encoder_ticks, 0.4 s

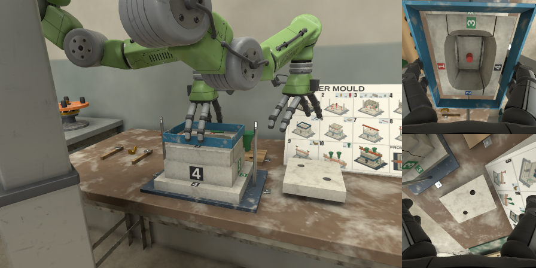R joints -6 -1 50 60 125 141 130, 528 -149 172, 0 0 -100, 100 4 0, 126, tips 18 -101 127, 18 102 129, -18 102 129, -18 -101 129. L joints -39 -58 96 61 42 -122 113, 309 9 166, -1 0 -100, -86 -51 1, 126, tips 18 84 140, 18 -87 138, -18 -87 138, -18 85 139. Torso joints 822. Base. Camera -123 -538 371, 58 76 -29, 79 -61 -4
1975,2039,2618,2730,3475,3647,3525,126,18,-101,127,18,102,129,-18,102,129,-18,-101,129,1600,1387,3138,2739,2531,656,3330,126,18,84,140,18,-87,138,-18,-87,138,-18,85,139,822,0,0,2048

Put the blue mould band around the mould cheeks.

1975,2035,2627,2726,3474,3649,3524,126,18,-101,127,18,103,128,-18,102,128,-18,-102,129,1593,1385,3124,2758,2523,664,3325,126,18,55,149,18,-44,150,-18,-36,150,-18,41,150,821,0,0,2048
